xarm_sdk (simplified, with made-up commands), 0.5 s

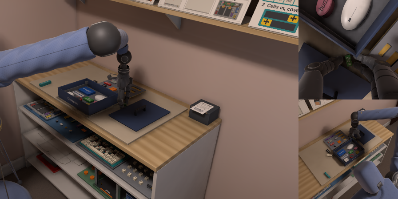R 752 -278 34, 0 0 -100, 72 70 0, 29, tips 0 -26 176, 15 25 178, -15 27 178. Base. Camera 12 -1432 782, 55 69 -47, 80 -59 7
arm.set_servo_cartesian([751.8, -277.8, 33.9, 179.9, 0.0, 134.0])
arm.set_gripper_position(163)
arm.move_thumb(0.0, -26.2, 175.9)
arm.move_index(15.2, 24.6, 177.6)
arm.move_middle(-15.2, 26.5, 177.7)
base.move(0.0, 0.0, 0.0)

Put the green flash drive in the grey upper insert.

arm.set_servo_cartesian([752.3, -277.7, 34.8, 180.0, -0.6, 134.1])
arm.set_gripper_position(115)
arm.move_thumb(0.0, -23.0, 176.6)
arm.move_index(15.2, 19.3, 178.3)
arm.move_middle(-15.2, 19.9, 178.3)
